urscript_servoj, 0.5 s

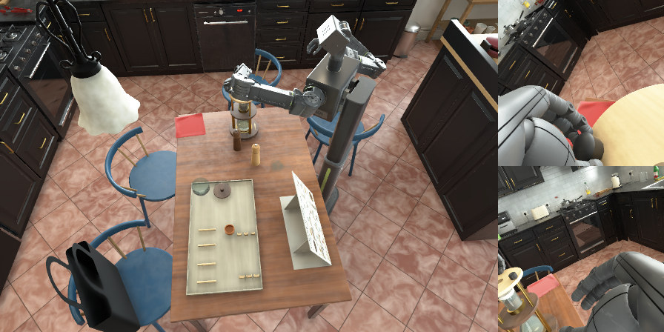R joints -49 43 67 130 120 -67 22, 301 -342 448, 8 86 -50, 100 -9 0, 27, tips 13 20 105, 18 59 106, 3 59 106, -11 60 102, -23 61 92. L joints 110 32 -123 103 62 -56 86, 578 123 345, -1 0 -100, -100 -6 1, 22, tips 13 -20 104, 19 -55 105, 4 -54 105, -8 -34 48, -18 -34 43. Torso joints 863. Base. Camera -268 1220 1516, 32 -49 -81, -84 -55 0
servoj([-0.8527, 0.7481, 1.1738, 2.2663, 2.0956, -1.1721, 0.3835]) # right
rq_move(169) # right
set_thumb([0.013, 0.020, 0.105]) # right
set_index([0.018, 0.059, 0.106]) # right
set_middle([0.003, 0.059, 0.106]) # right
set_ring([-0.011, 0.060, 0.102]) # right
set_little([-0.023, 0.061, 0.092]) # right
servoj([1.9150, 0.5662, -2.1506, 1.7896, 1.0786, -0.9799, 1.5070]) # left
rq_move(186) # left
set_thumb([0.013, -0.020, 0.104]) # left
set_index([0.019, -0.055, 0.105]) # left
set_middle([0.004, -0.054, 0.105]) # left
set_ring([-0.008, -0.034, 0.048]) # left
set_little([-0.018, -0.034, 0.043]) # left
set_torso([0.863])
set_base([0.000, 0.000, 0.0000])

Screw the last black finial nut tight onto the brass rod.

set_ring([-0.011, 0.059, 0.102]) # right
servoj([1.9072, 0.5357, -2.1399, 1.7795, 1.0758, -1.0627, 1.6166]) # left
rq_move(162) # left
set_thumb([0.013, -0.018, 0.104]) # left
set_index([0.020, -0.060, 0.105]) # left
set_middle([0.005, -0.060, 0.105]) # left
set_ring([-0.008, -0.035, 0.052]) # left
set_little([-0.018, -0.033, 0.047]) # left
